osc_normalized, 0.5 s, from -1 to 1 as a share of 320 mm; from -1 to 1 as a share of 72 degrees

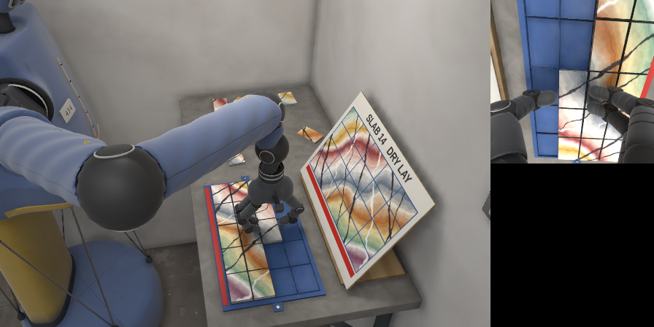R 668 -332 871, 0 0 -100, -100 -7 0, 50, tips 0 -37 159, 15 36 161, -15 36 161. Base. Camera 539 -1137 1810, 6 74 -66, 100 -10 -1

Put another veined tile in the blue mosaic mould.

[-0.002, 0.301, 0.055, 0.001, -0.002, -0.007, 0.36, 0.000, 0.004, -0.003, 0.000, -0.005, -0.004, 0.000, -0.005, -0.004, 0.000, 0.000, 0.001]
